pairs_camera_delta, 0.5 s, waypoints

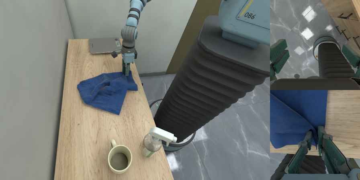R -50 -106 772, -11 65 75, -26 -75 62, 13. L 396 290 312, -13 60 79, -89 -42 18, 120. Camera 1374, 13 -60 -79

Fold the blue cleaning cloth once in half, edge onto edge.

R: position x=-6 y=-13 z=+13 rotation rx=+4.4 ry=-0.1 rz=+0.7 grip=-1 | L: position x=+0 y=+1 z=+0
